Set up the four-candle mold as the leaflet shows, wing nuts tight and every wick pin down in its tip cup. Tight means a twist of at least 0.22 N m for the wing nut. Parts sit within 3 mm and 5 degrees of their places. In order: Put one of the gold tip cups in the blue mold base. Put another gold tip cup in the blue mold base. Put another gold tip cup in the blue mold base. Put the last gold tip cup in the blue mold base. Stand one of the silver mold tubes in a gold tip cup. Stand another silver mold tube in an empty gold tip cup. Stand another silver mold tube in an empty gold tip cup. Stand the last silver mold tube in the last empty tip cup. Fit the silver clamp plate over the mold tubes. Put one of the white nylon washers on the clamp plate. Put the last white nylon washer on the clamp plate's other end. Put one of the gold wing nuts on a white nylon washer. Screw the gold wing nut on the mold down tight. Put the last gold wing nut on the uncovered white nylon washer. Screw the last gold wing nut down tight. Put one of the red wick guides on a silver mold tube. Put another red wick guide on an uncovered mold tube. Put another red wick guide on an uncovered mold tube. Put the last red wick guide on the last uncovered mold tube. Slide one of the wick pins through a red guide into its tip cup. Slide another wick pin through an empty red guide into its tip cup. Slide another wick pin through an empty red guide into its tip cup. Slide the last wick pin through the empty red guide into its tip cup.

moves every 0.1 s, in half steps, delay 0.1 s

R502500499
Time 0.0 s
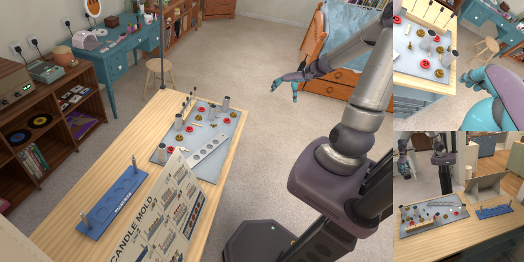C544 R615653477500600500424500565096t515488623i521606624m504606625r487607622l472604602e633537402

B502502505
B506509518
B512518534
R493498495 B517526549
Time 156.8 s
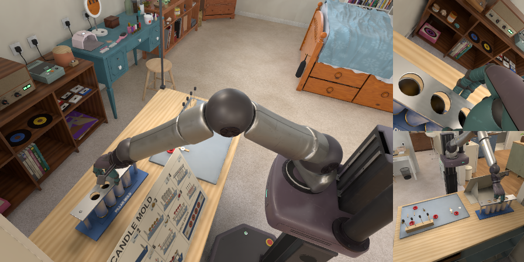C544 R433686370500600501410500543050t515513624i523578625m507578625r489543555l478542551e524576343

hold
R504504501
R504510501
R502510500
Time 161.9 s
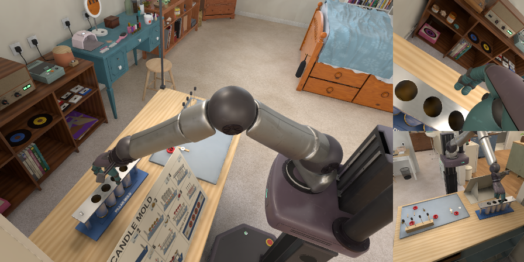C544 R433683370500600501410500543067t515506624i523588625m507588626r490540566l478539559e525574343

Rt500486500i494514500m498463472
Rt500485498i493514498m500464460
Rt500489498i497509498m499479463
Rm500492479
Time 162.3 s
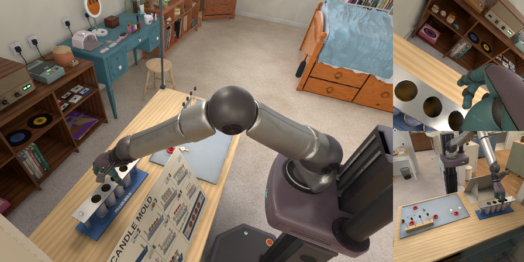C544 R433683370500600501410500543068t515493624i520600626m505552599r490540566l478539559e525574343

Ri498501499m501498492
Rm501500495
Ri498502499
hold
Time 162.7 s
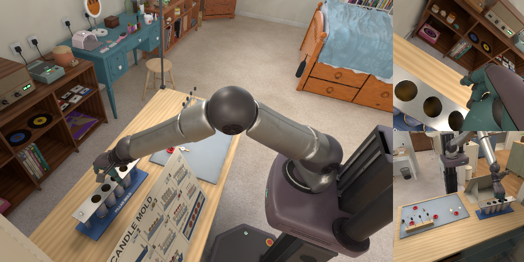C544 R433683370500600501410500543070t515488623i516602625m506543577r490540566l478539559e525574343

hold
hold
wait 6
R528496522498498500500t500512502i500493501
R554494544498496500500t500517500i500488501
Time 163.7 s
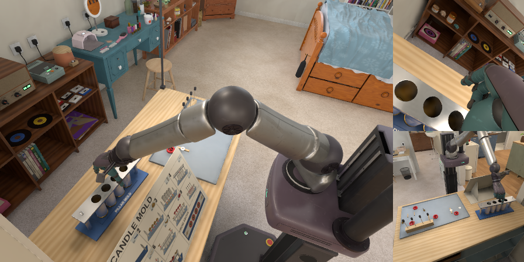C544 R433683370500600501410500543071t515488623i515603624m506544574r490540566l478539559e525574343

R582492570500492500500t500515498i500489500
R598490584500490500500t500510493
R607490590500490500500t501511487i500492489
R612490594500490500500t501510485i501488482
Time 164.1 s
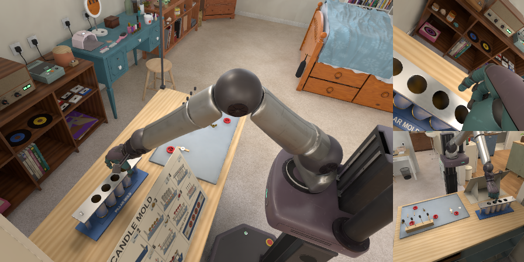C544 R444683380500600500408500540046t515506621i515590625m506544574r490540566l478539559e529567352

R612492594500490500500t501512489i501489484
R612492594498488500500t501510494i501491491
R612492594498488500500t500503499i500500499
R612492596498488500500t500507498i501492498m500500498r500501498l501500499
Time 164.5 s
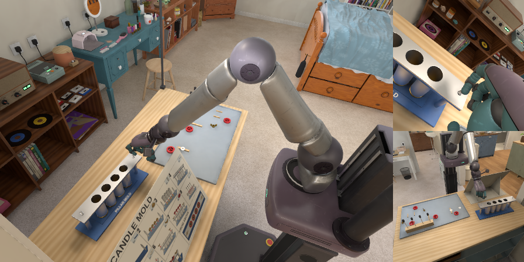C544 R465681397500600500406500533023t517521607i516575608m506544574r490540566l478539559e541557376

R612496594500488500500t500502500i500495500m499500500r500501500l501500500
R610506592500488500500m500500501
R600536583500488500500m500500501r500500501e574520620
R586566573498488500500t500500499i501496499e546544612
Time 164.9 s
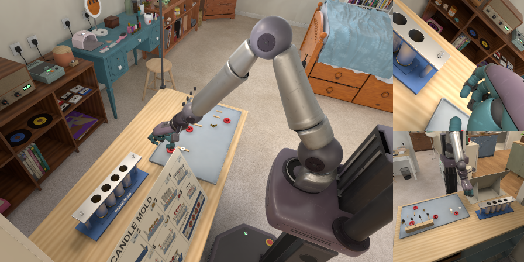C544 R480681411500600501404500527018t517524606i517570608m506544574r490541566l479539559e552554393

R563600553498490500500t500506498i501492497m500500497r500500497l500500498e505570594
R542620534498492500500t501500500i500501500m500500499r500499500l500499500
R525620516500492500500t500499501m500500501r500500501
R513604506m500500502l500500501
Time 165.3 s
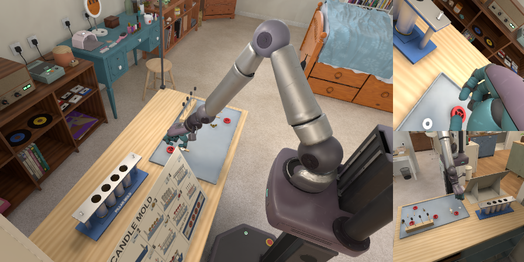C544 R492695421500600500402500522012t517527605i518565606m506544572r490540564l479539558e556564409

R506568501
R504534499
hold
hold
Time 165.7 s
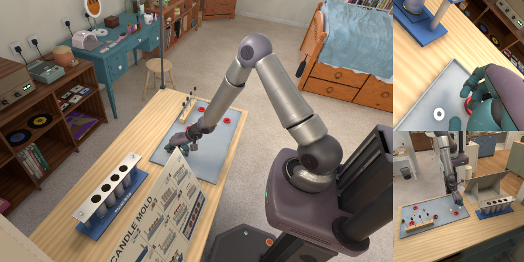C544 R493709422500600500402500519017t517524607i517570607m506543574r490540566l479539559e549574414

hold
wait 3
R500500498
hold
hold
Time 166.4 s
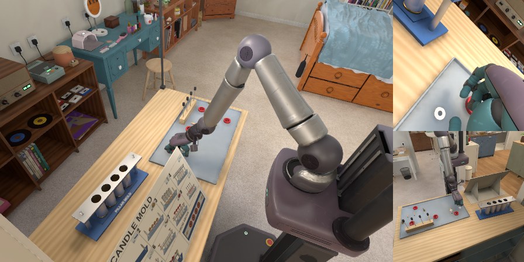C544 R493709422500600500402500519017t517524607i517570607m506543574r490540566l479539559e549574413

R502498498
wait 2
R502524500
R502550498
R502566498
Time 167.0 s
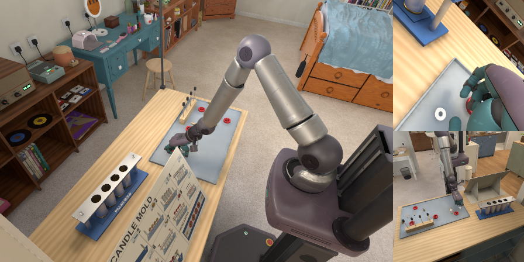C544 R493710422500600500402500519017t517524607i517570607m506543574r490540566l479539559e548575413

R502564500
R502550500
R502536500
hold
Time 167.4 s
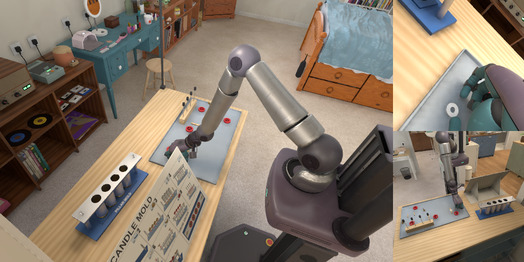C544 R493721422500600500402500519017t517524607i517570607m506544574r490540566l479539559e543584415

hold
hold
hold
Rt501505500i501495500
hold
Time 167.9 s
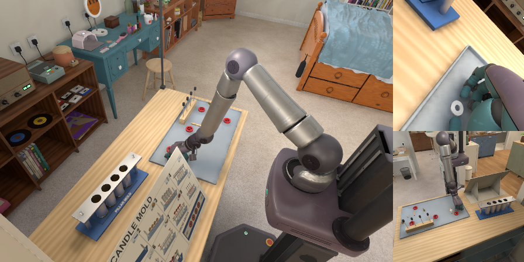C544 R493723422500600500402500519017t517524607i517570607m506544574r490540566l479539559e542586416

Ri500495500
Ri500495500
Rt500501500i500495500
Rt500502500i501495500
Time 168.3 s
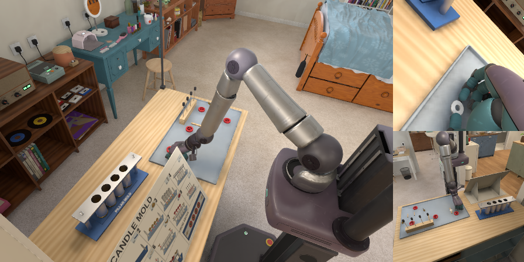C544 R493723422500600500402500519009t518529607i518563608m506543574r490540566l479539559e542586415

Rt500503500i501495500
Rt500504500i501495500
Rt500501499i500498499m500500499r500500499
Rt500502498i500497498m500500497r500500497l500500498
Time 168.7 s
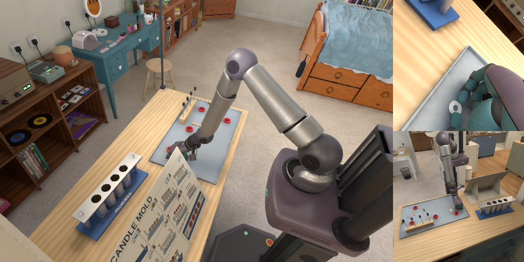C544 R493723422500600500402500519007t518530608i518560609m506543574r490540566l479539559e542586415

hold
R502500500t500505498i501495498m500500497r500500497l501500497
Rt500504498m500500497r500500497
Rm500500497l501501498
Rm500500497r500500497l500501498
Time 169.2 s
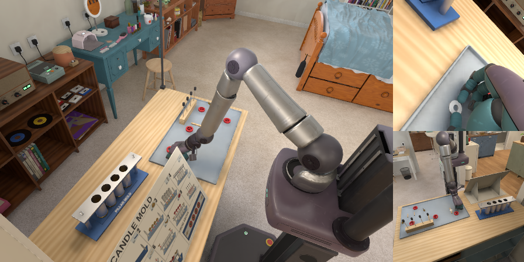C544 R493723422500600500402500519007t518530607i518561608m506544570r490540562l479539556e542586416

hold
hold
R502490500m500501499r500501499l500500499
R502480500
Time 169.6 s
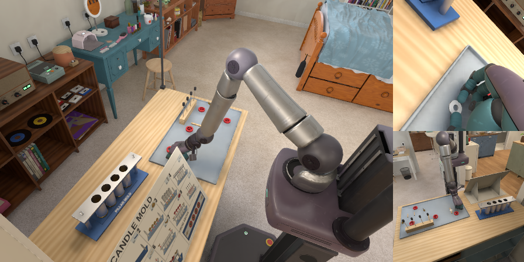C544 R493723422500600500402500519006t518531607i518561609m506544567r490540560l479540554e542586416

R502464500500498500500
R500450500
R500422500500496500500
R502396498500494500500
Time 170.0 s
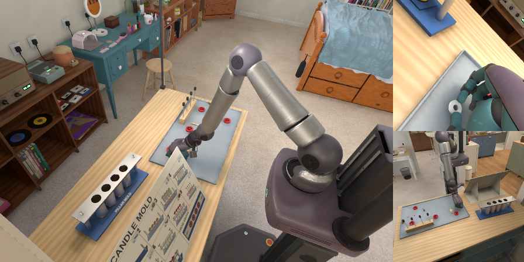C544 R493717422500600500402500518007t518531607i518561609m506545567r490541559l478540554e544582415

R497374494500492500500
R494366489500492500500
R477374471500490500500
R456388450500488500500
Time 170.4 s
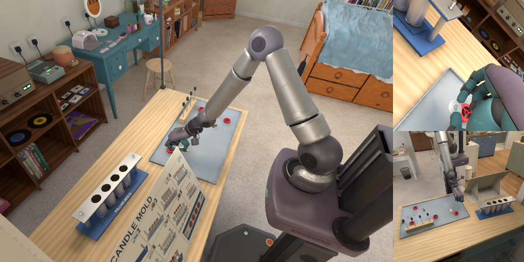C544 R492697421500600500401500514007t518531607i518561609m506545567r490541559l478540554e556568413

R436418425500486500500
R419444410500486500500
R411472399498488500500
R409486395498488500500
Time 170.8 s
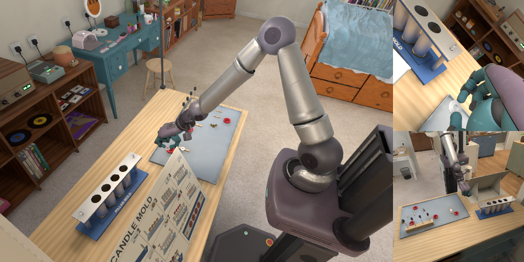C544 R481684409500600501400500507007t518531607i518561609m506545567r490541559l478540554e559559407

R406496393500488500500
R406498393500488500500
R406500393500488502500
R407500395500488502500
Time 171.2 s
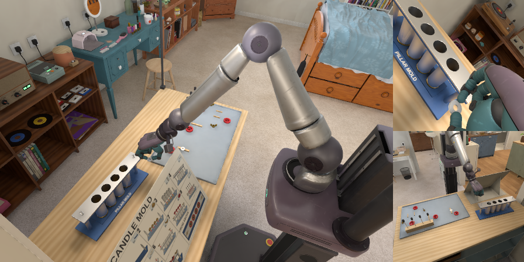C544 R465683391500600500400500500007t518531607i518561609m506545567r490541559l478540554e547560396

R408500393500488502500
R407500395500488500500
R408500393500488500500
R407500395500488500500
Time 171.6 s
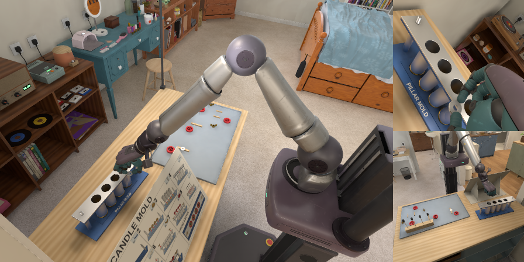C544 R449684374500600500400500493007t518531607i518561609m506545567r490541559l478540554e536565386

R409498395500488502500
R409498395500488502500
R409498395500488502500
R409500397500490502500e449572459
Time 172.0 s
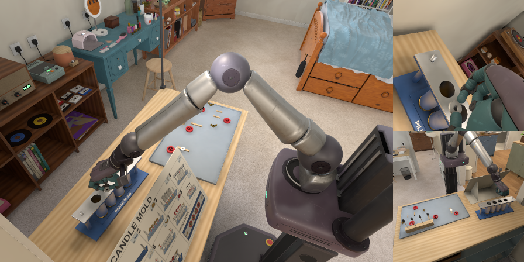C544 R433684356500600500401500486007t518531607i518561609m506545567r490541559l478540554e527573378

R419500408500490502500e452574463
R434500425500492502500e462566467
R458498452e474546476
Re488524488
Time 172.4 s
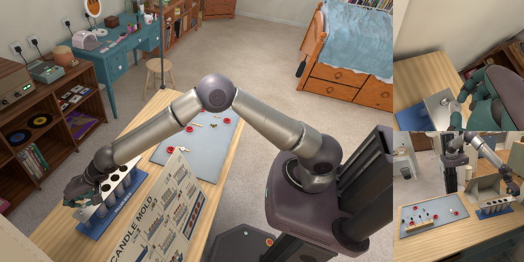C544 R420684341500600501402500481007t518531607i518561609m506545567r490541559l478540554e519584371

hold
hold
hold
hold
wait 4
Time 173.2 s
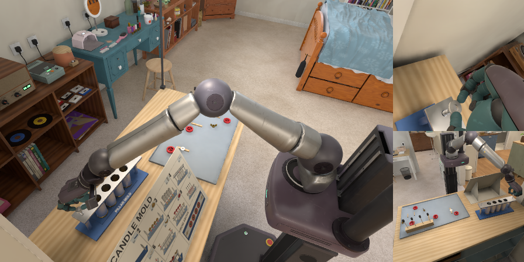C544 R418684339500600501402500480007t518531607i518561609m506545567r490541559l478540554e518587370

R503510504
R503522504
R503528504
R503524504
R504520501
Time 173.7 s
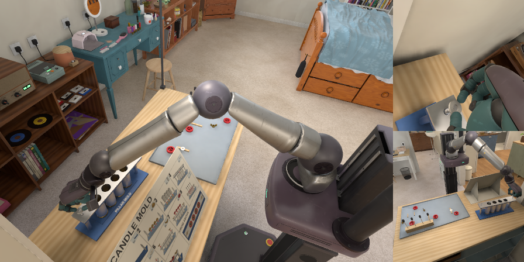C544 R418687340500600500402500480007t518531607i518561609m506545567r490541559l478540554e517588370

R504520501
R504518501
R502518502
hold
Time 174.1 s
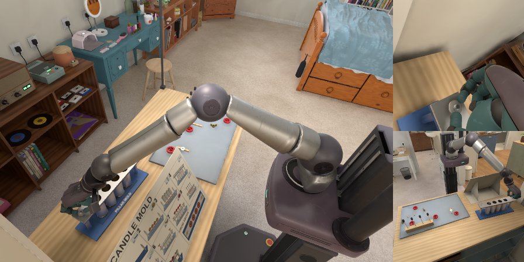C544 R418691340500600501402500480007t518531607i518561609m506545567r490541559l478540554e516591369

hold
hold
hold
Rt500502499i500495497
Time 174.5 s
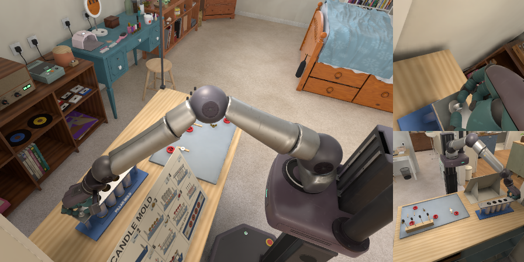C544 R418692340500600501402500480007t518531607i518561609m506545567r490541559l478540554e516592369

Rt500501500i500498499
Rt500499500i500501500
Rt500497500i500504500
Rt500494500i500506500
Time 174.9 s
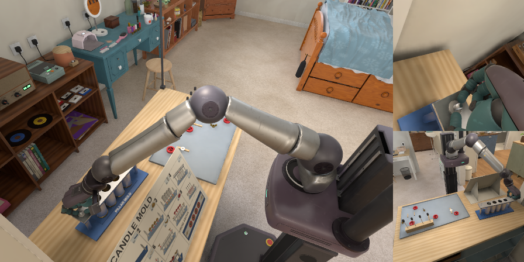C544 R418692340500600501402500480008t518530607i518562609m506545567r490541559l478540554e516592369

Rt499494499i499509499m500499503r500500502l500500502
Ri499506499m500499505r500499505
Rm500500505
Rm500500504r500499504l500500502
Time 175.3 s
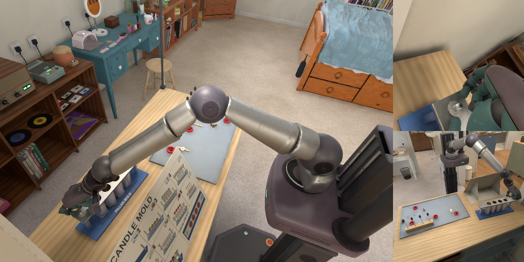C544 R418692340500600501402500480018t517524606i517570608m506543570r490540562l478540555e516592369

Rm500500503r500500502
Rt500501500r500500502l500500502
hold
Rl500500501
Rl501499502
hold
R504482501t500499500
R504454501
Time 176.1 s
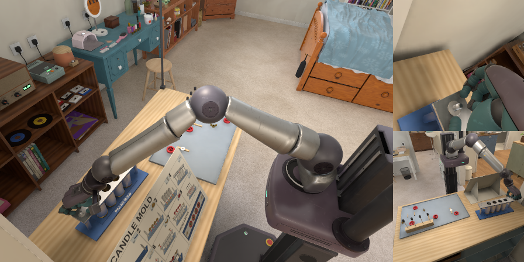C544 R418692340500600501402500480017t517524606i517570608m506544574r490540566l479539559e516592369

R515432518500504500500
R538426547500508500500
R560436576500512500500
R577448593500514500500
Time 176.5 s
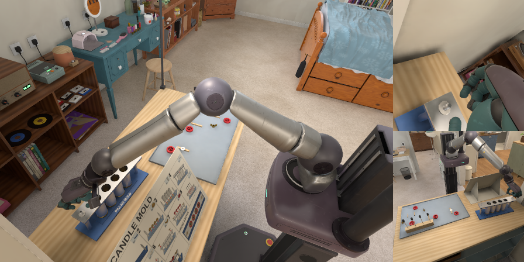C544 R420684342500600501402500482018t517524606i517570608m506544574r490540566l479539560e519584371

R583458602500516498500
R585464604500516498500
R586468606500516498500
R588470606500514500500
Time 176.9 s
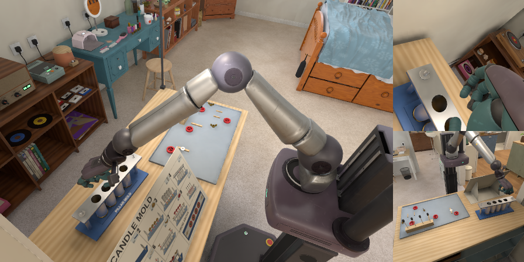C544 R433676358500600501400500490018t517524606i517570608m506544574r490540566l479539560e529570377

R588474608500514500500
R588480608500514500500
R588488608500516498500
R588498608500516498500
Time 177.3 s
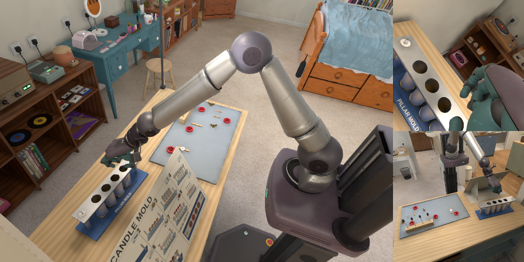C544 R447672376499600501400499499018t517524606i517570608m506544574r490540566l479539560e540560384

R588508608500516498500
R586518608500514500500
R586528606500514500500
R583538602500514500500
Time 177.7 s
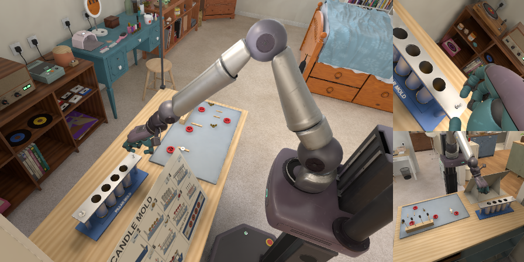C544 R462673396500600500400500509018t517524606i517570608m506544574r490540566l479539560e551556394

R583546600500514500500
R580554597500514500500
R580560597500514500500
R580562595500514500500
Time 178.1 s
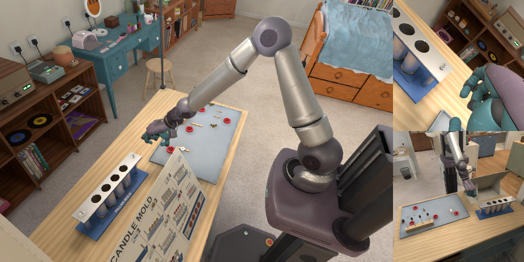C544 R474680411500600500401500516018t517524606i517570608m506544574r490540566l479539560e555558401

R578564595500514500500
R575564593500514500500
R575568591500514500500
R575572589500514500500
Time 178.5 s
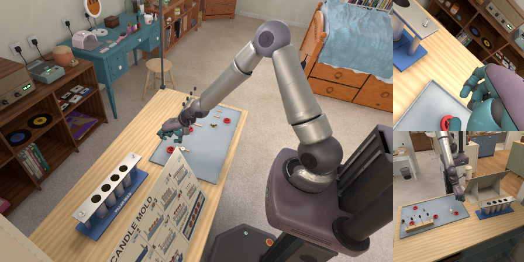C544 R487691427500600500403500524018t517524606i517570608m506544574r490540566l479539560e559564412

R565574579500512500500e512554553
R550574561500512500500e498554541
R534560537
R519538519
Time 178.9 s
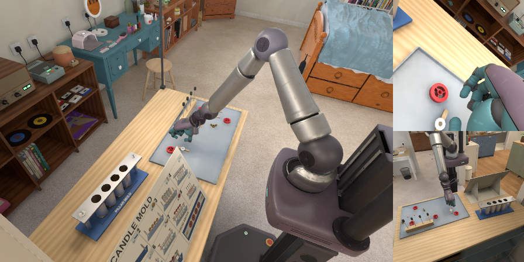C544 R498704441500600500405500532018t517524606i517570608m506544574r490540566l479539560e562575423

hold
hold
hold
hold
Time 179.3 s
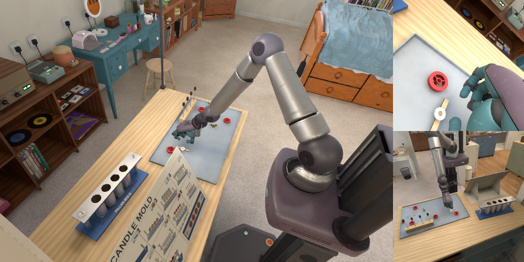C544 R500708443500600500405500533018t517524606i517570608m506544574r490540566l479539560e562576424

hold
hold
R500498498
R499498496
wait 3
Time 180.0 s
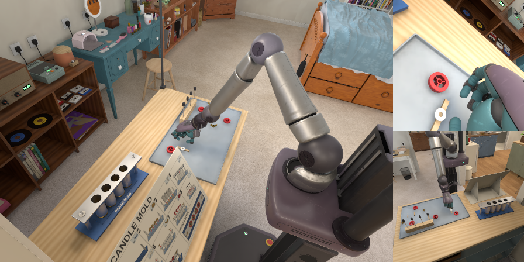C544 R499708443500600500405500533018t517524606i517570608m506544574r490540566l479539560e561576424

R502524500
R502550500
R502566500
R502564500
R504550499
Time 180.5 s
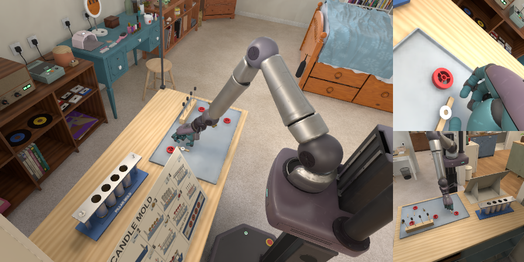C544 R499714443500600500405500533018t517524606i517570608m506544574r490540566l479539560e558581425

R504534497
R502520500
hold
R500502498
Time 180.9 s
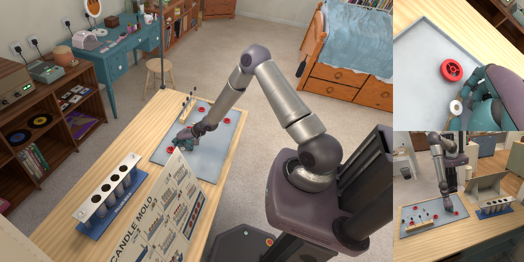C544 R500721443500600500405500533018t517524606i517570608m506544574r490540566l479539560e555587426

hold
hold
Rt501505500i501496501
hold
Ri500495500
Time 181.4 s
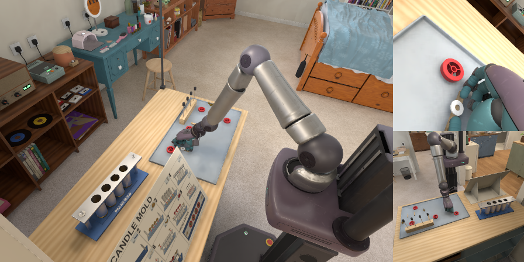C544 R499722443500600500405500533015t517526606i517568608m506544574r490540566l479539560e555587426

Rt500502500i500495500
Ri500495500
Rt500497500i501495500
Ri501495500
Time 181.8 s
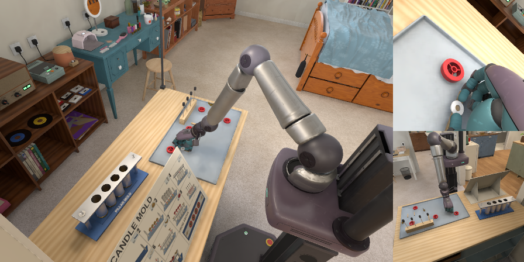C544 R499722443500600500405500533009t517528606i518561608m506544574r490540566l479539560e555587426

Ri501495500
Ri500496500
Rt500501500i499500500
Rt500504499i500499499m500500498r500500498l500500499
